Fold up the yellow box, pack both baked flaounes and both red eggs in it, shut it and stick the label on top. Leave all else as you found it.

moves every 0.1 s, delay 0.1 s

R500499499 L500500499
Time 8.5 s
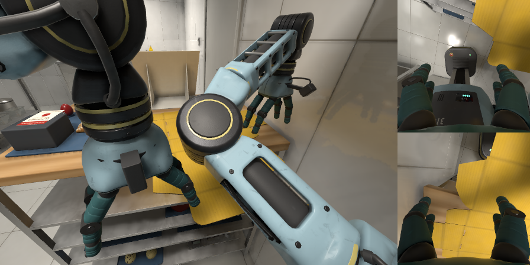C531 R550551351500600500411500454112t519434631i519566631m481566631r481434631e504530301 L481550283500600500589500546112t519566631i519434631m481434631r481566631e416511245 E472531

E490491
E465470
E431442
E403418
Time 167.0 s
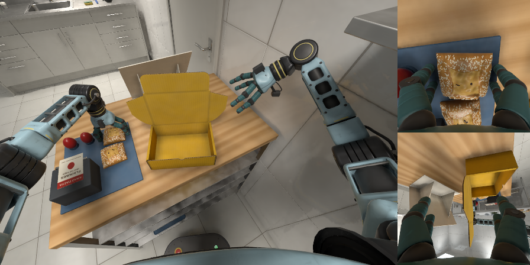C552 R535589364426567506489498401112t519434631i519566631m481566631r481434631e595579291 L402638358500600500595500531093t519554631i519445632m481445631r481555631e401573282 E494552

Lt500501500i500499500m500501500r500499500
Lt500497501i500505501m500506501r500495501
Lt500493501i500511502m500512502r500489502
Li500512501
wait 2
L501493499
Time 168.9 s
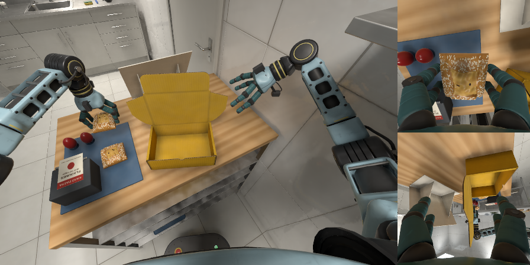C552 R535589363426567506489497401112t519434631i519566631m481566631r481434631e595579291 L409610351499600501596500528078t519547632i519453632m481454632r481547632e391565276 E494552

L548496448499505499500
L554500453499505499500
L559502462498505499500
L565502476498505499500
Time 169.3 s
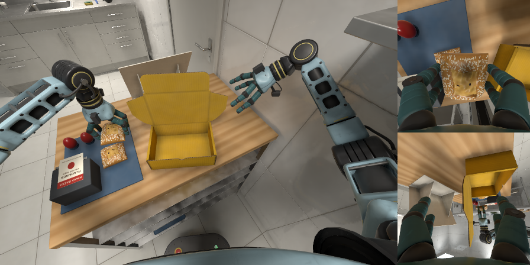C552 R535589364426567506489497401112t519434631i519566631m481566631r481434631e595579291 L426609335499600501597501522077t519547632i519453632m481454632r481547632e387567270 E494552

L570502489498505499500
L572501498499505499500
L573500502500505499500e539501536
L572500503500505499500
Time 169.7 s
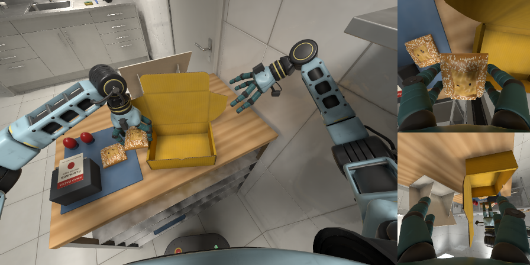C552 R535589364426567506489497401112t519434631i519566631m481566631r481434631e595579291 L447610333499600500598501517077t519547632i519453632m481454632r481547632e394569277 E494552

L572500503500505499500
L571501503500505499500
L571502503501505499500
L568508503501504499500
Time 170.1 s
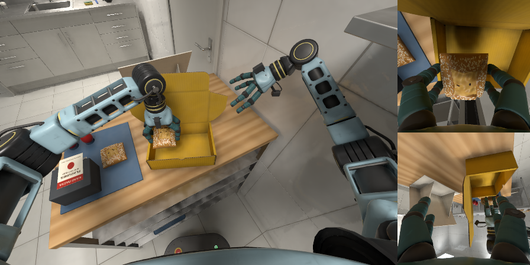C552 R535589364426567506489498401112t519434631i519566631m481566631r481434631e595579291 L472610334500600499599501512077t519547632i519454632m481454632r481547632e409569288 E494552

L562517502501503500500
L547532501
L530545500501502499500
L514550499
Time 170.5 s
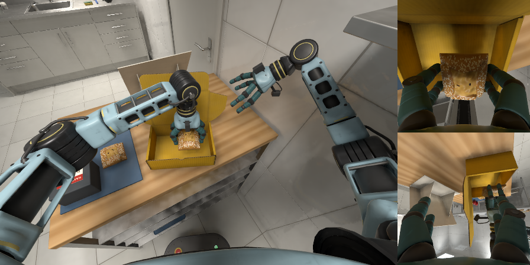C552 R534589364426567506489497401112t519434631i519566631m481566631r481434631e595579291 L492619335499600499600501508077t519547632i519454632m481454632r481547632e428571294 E494552

L504547499
L500539499
L499531499
L499525499
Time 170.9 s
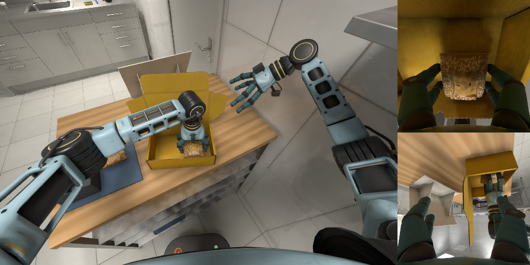C552 R534589364426567506489498401112t519434631i519566631m481566631r481434631e595579291 L494634335500600500600500507077t519547632i519454632m481454632r481547632e431577292 E494552

L498519498
L498512498
hold
L499501499
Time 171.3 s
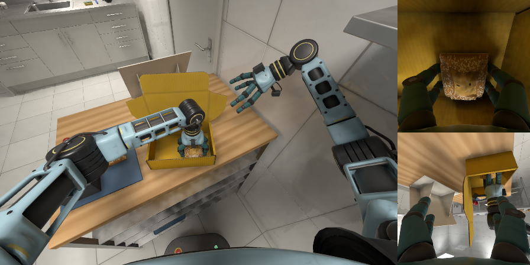C552 R534589364426567506489497401112t519434631i519566631m481566631r481434631e595579291 L494639335500600500600500507077t519547632i519454632m481454632r481547632e431579291 E494552

hold
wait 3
L498499499
L497499499
hold
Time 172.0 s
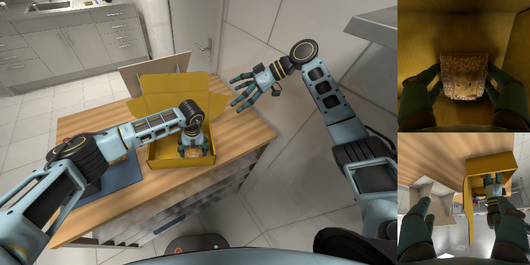C552 R534589364426567506489497401112t519434631i519566631m481566631r481434631e595579291 L494639335500600500600500507077t519547632i519454632m481454632r481547632e431579291 E494552

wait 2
Li500503500m500504500r500495500
Lt500499500i500501500m500501500r500498500
Lt500501500i500499500m500499500r500501500
Lt500504500i500497500m500497500r500503500
Lt500506500i500495500m500495500r500505500
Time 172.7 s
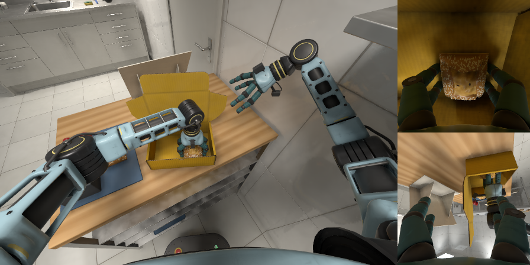C552 R534589364426567506489497401112t519434631i519566631m481566631r481434631e595579291 L494639335500600500600500507079t519547632i519453632m481453632r481547632e431579291 E494552

Lt500507500i500492500m500493500r500507500
Li500494499m500493499r500506499
Lt500503499r500505499
Lt500502499i500498499
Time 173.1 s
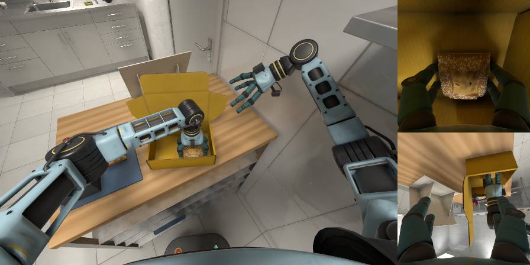C552 R534589364426567506489497401112t519434631i519566631m481566631r481434631e595579291 L494639336500600500600500507093t519554632i519446632m481446632r481554632e431579291 E494552

hold
Lm500499500
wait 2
L498495498503499489500
L497490498505499478500
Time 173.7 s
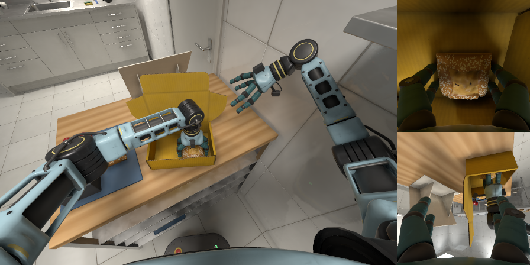C552 R534589364426567506489497401112t519434631i519566631m481566631r481434631e595579291 L494639335502600501600497507096t519556631i519444631m481444631r481556631e429579291 E494552

L497486498506499469500
L499485498504500466500e457519474
L503486499503500468500
L506488500502500472500
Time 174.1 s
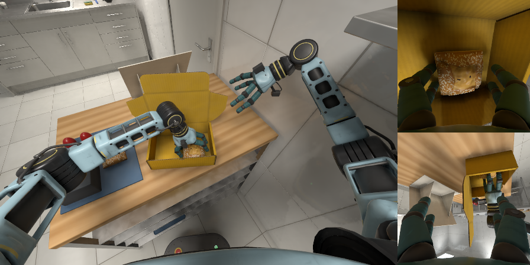C552 R535589364426567506489498401112t519434631i519566631m481566631r481434631e595579291 L495634335538592506592461507096t519556631i519444631m481443631r481556631e415585283 E494552

L505492500502500482500
hold
hold
hold
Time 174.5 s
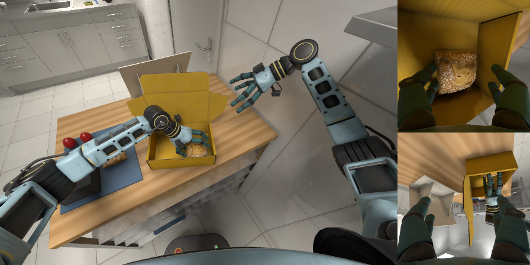C552 R535589364426567506489497401112t519434631i519566631m481566631r481434631e595579291 L496632336552585507585448506096t519556631i519444631m481443631r481556631e411587280 E494552

L500499499500500499500
hold
Lm500502500
L496487498
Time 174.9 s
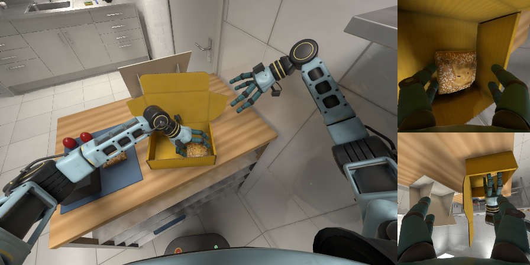C552 R535589364426567506489497401112t519434631i519566631m481566631r481434631e595579291 L496632336553585507585447506096t519556631i519444631m481443631r481556631e411587280 E494552

L490465497
L479448496501503502500
L466444496502510505500m500499500
L453455495503518508500m500499500
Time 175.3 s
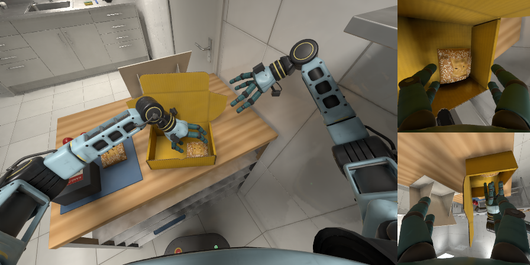C552 R534589364426567506489497401112t519434631i519566631m481566631r481434631e595579291 L490618335551586507586449502096t519556631i519444631m481444631r481556631e405582280 E494552

L441470495504524511500
L433483495505527513500
L429491495506529514500
L428494495506529514500
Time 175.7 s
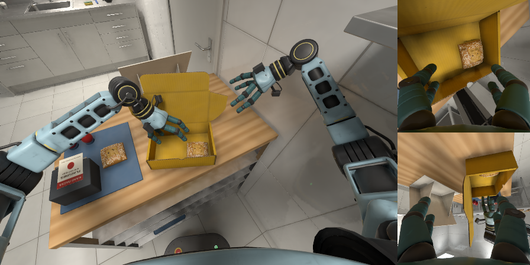C552 R535589364426567506489497401112t519434631i519566631m481566631r481434631e595579291 L472611334542591500589459478096t519556631i519444631m481444631r481556631e399575279 E494552

L427496495505529514500
L427496495505528514500
L427497494505528514500
L428498494506528514500
